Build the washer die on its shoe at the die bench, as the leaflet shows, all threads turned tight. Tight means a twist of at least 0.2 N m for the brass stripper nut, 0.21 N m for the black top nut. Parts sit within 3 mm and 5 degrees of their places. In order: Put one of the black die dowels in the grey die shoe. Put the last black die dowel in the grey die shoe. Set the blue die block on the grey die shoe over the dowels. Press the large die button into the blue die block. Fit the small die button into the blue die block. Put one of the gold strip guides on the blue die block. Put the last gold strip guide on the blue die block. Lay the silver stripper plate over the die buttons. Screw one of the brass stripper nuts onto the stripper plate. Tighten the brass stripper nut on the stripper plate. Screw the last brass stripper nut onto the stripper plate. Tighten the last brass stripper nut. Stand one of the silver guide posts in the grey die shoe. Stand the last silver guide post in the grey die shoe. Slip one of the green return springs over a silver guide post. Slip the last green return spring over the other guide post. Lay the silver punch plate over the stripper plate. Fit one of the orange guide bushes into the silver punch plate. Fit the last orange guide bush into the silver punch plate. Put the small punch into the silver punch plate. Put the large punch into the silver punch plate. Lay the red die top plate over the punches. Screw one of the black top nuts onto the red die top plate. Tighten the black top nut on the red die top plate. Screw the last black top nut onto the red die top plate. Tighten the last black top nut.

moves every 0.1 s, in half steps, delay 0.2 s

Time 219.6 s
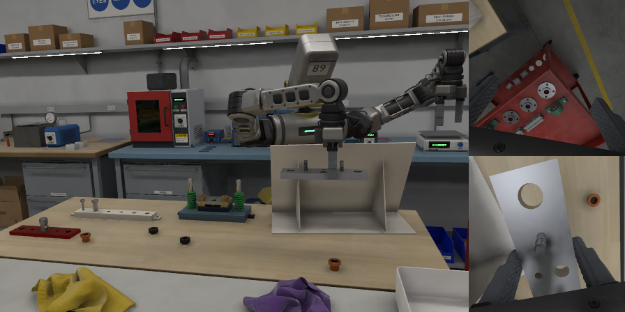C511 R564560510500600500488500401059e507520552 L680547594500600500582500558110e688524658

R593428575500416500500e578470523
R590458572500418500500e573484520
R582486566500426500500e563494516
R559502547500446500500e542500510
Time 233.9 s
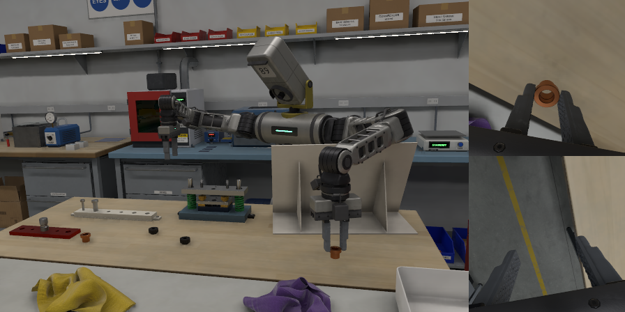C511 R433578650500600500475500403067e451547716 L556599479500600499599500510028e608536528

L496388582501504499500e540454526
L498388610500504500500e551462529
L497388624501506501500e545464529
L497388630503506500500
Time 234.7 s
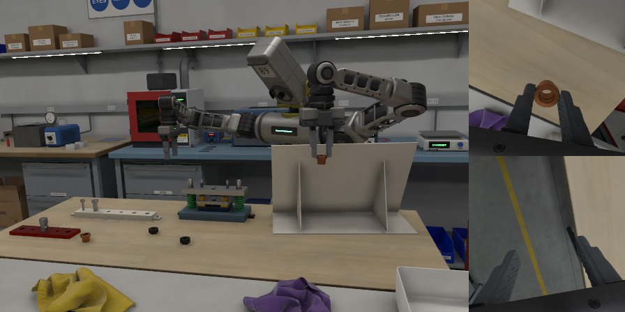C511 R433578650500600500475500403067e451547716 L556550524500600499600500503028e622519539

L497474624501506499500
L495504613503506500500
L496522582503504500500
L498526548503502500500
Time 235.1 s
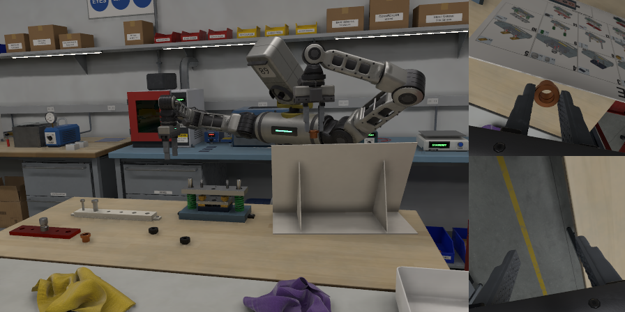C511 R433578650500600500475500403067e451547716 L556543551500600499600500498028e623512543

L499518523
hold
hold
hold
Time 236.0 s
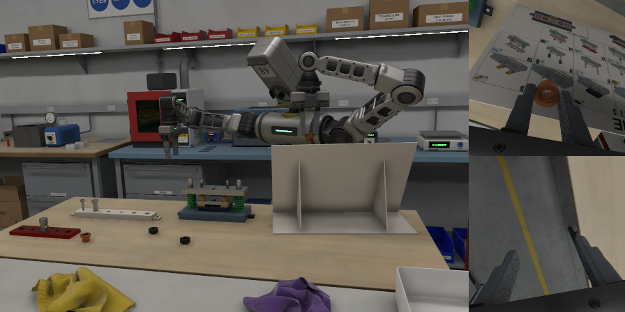C511 R434578655500600500472500404067e454547720 L554546558500600500600500494028e622512543

B480501451
R501500501 B477501444
L499498501500502500500 B473501437
B471502431
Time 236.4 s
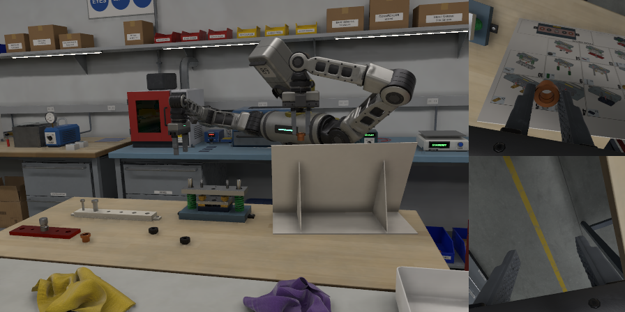C511 R443578679500600500459500409067e472547741 L548546566500600500598500480028e612512541

R503498503 B469502427
B468502424
B468503422
B468503421
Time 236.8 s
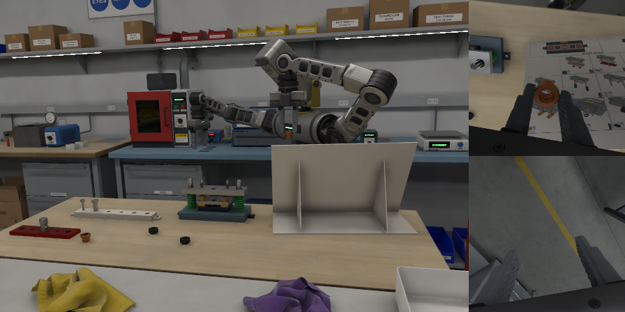C511 R463578715500600500439500420067e506547768 L540546581500600500591500458028e597512542

B468502423
B468502425
B470502429
B472502434
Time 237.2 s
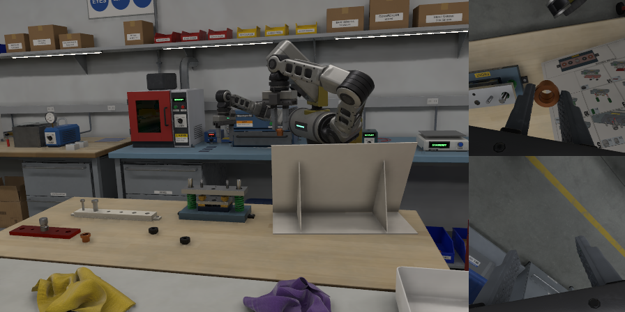C511 R493578746500600500422500437067e547547787 L536546598500600500578500438028e582512546

B475502440
B478501447
R499500499 B482501455
B486500465
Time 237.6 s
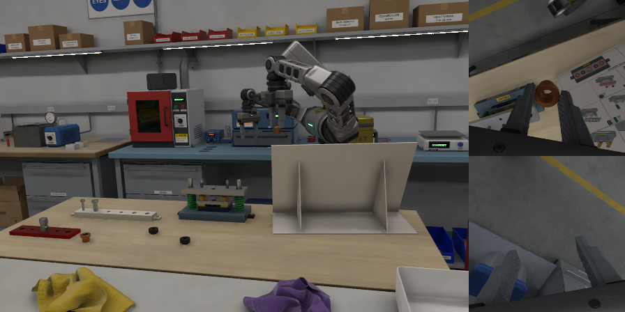C511 R521577764500600500412500453067e582547795 L536546611500600500565500424028e572512552

B490500475
R497502500 B493500485
R496502498 L501500499500498500500 B498500494
B505500499
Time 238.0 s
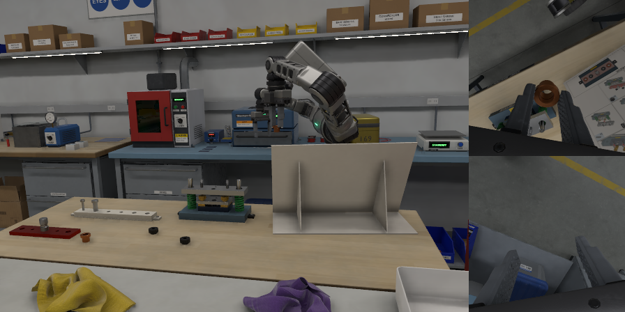C511 R535578771500600500408500460067e597547797 L536546617500600500558500419028e567512555

R499500499 B514500501
B523500501
B531500500
B538500500
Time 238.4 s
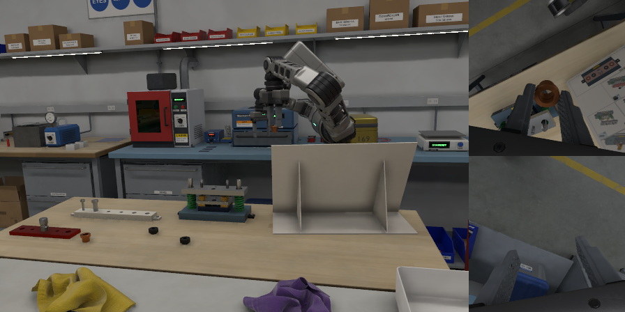C511 R529578771500600500408500460067e592547797 L531546617500600500559500419028e562512555

B546500500
B552500500
B558500500
B562500500
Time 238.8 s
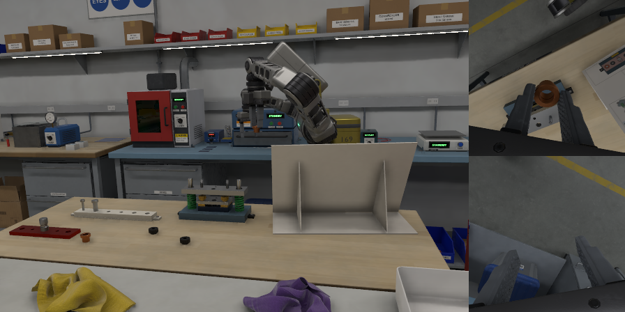C511 R509578772500600500408500460067e572547799 L512546618500600500559500419028e542512557

B565500501
B567500501
B569500500
B569500500
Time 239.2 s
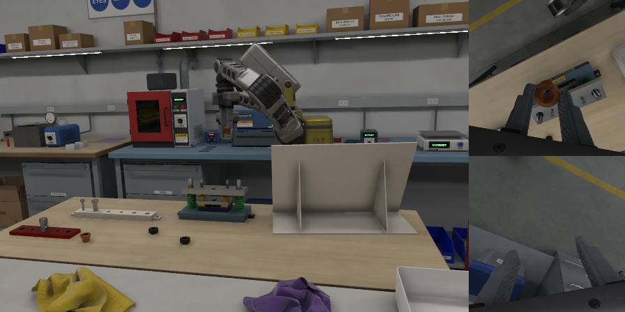C511 R481578774500600500408500460067e543547801 L483546620500600500559500419028e514512559

B567500501
B564500501
L501500499 B561500500
B557500500
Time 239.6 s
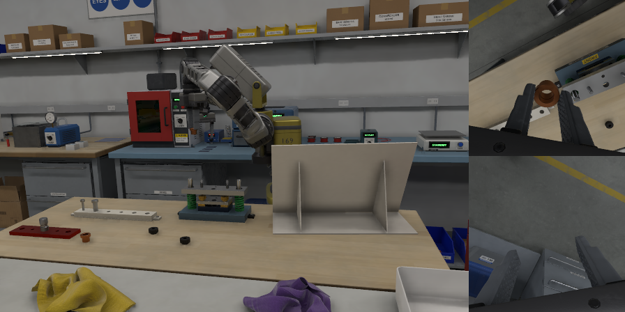C511 R451578776500600500408500460067e513547803 L453546622500600500559500420028e484512561

L500500500 B551500500
B544500500
B537500500
B530500501
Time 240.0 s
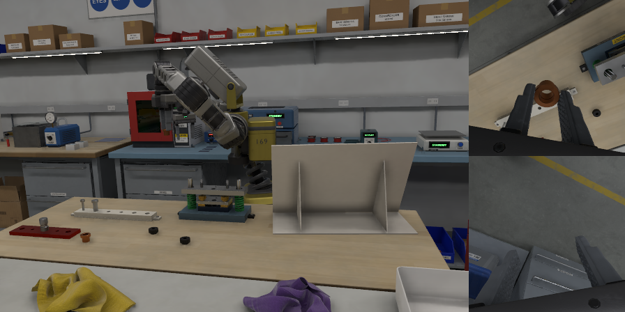C511 R427578778500600500408500460067e490547804 L430546624500600500559500420028e461512562

B521500501
B512500500
B504500500
B501500505
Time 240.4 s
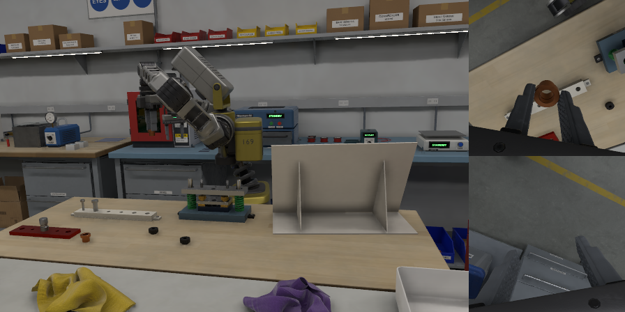C511 R417578778500600500408500460067e480547805 L420546624500600500560500420028e451512563

B501500512
B502500520
B504500527
R499500499 L501500499 B505500534
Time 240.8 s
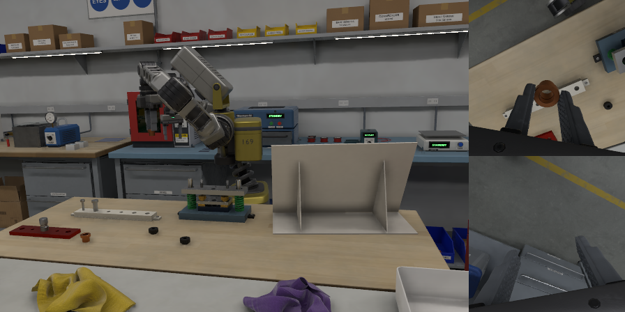C511 R414578776500600500410500457067e475547804 L422546622500600500562500422028e455512561

B505500541
B506500548
B507501554
B508501559
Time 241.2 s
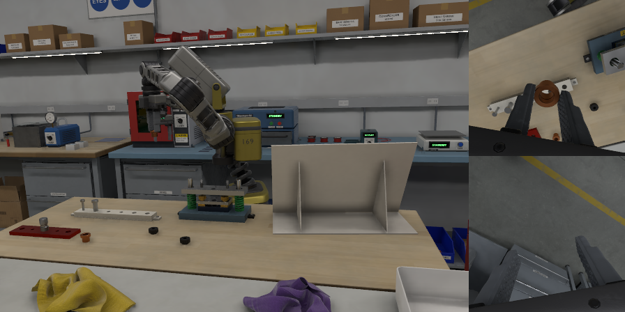C511 R399578765500600500416500446067e457547801 L427546613500600500571500430028e467512557

R499500499 B508500564
B508500569
B509501573
L501500499 B509501576
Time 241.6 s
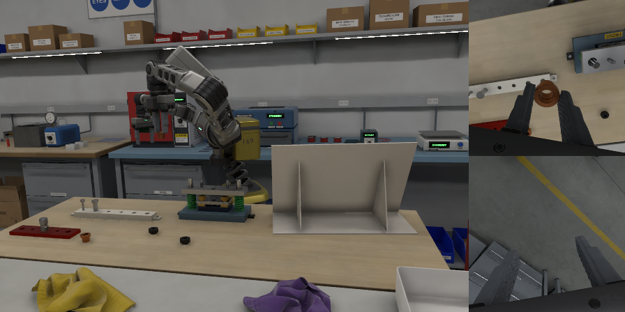C511 R380578744500600500428500431067e429547791 L436546601500600500584500445028e487512554

B509501579
B510501581
B510500582
R499500499 B510500582
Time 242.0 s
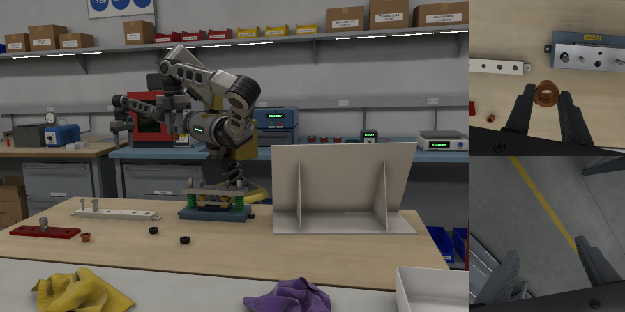C511 R362578714500600500447500415067e399547771 L452546589500600500594500467028e512512555

B510501582
B510501581
B510501579
B510501577
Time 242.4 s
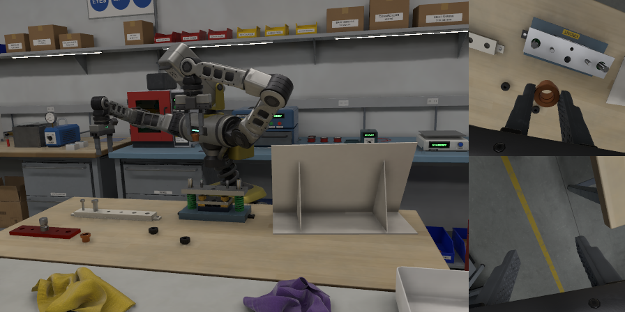C511 R352578679500600500470500405067e373546744 L470546580500600500600500492028e537512563

B509501574
B508500571
B508500566
B508500561
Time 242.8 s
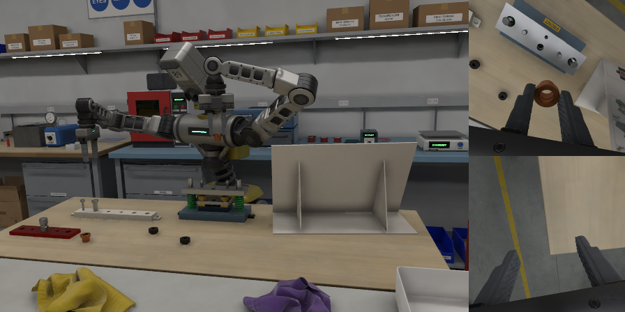C511 R351578646500600500492500400067e356546714 L488546577500600500599500515028e557512575

B507501556
B506501551
B505500544
R500500503 B504500537
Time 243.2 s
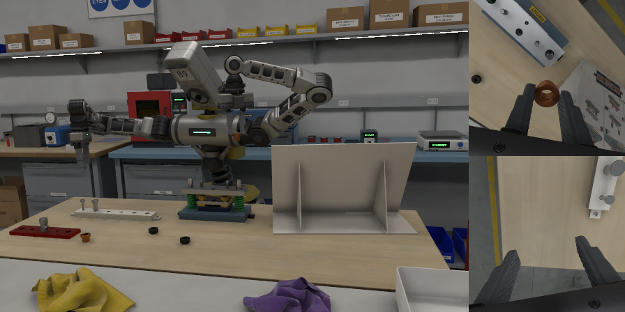C511 R355578621500600500510500401067e349546689 L503546577500600500595500532028e571512588

L497498500 B504500531
B503500524
B502500516
R499500501 B501500508
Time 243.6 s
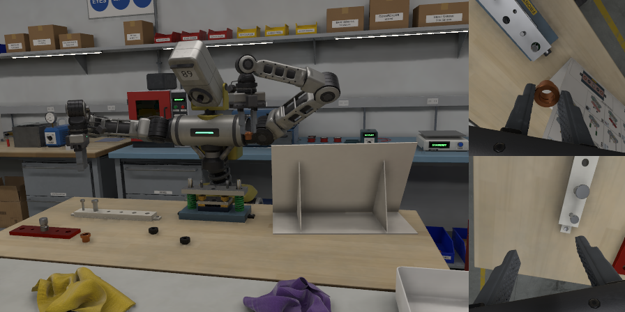C511 R359578608500600500520500402067e346547675 L510546578500600500591500541028e577512596

hold
R499500501
hold
hold
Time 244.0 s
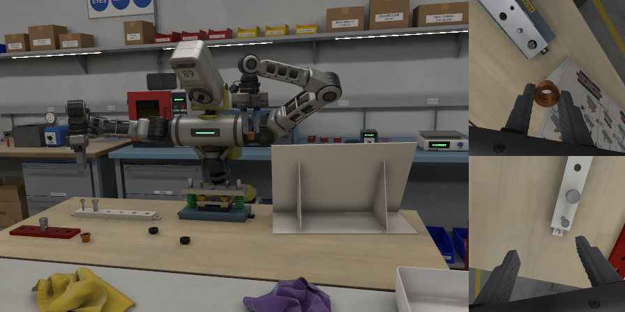C511 R359578606500600500521500402067e346547673 L511546579500600500591500542028e578512597

hold
L489516502
L477538505
L459568508
L447592510500498500500e473496470
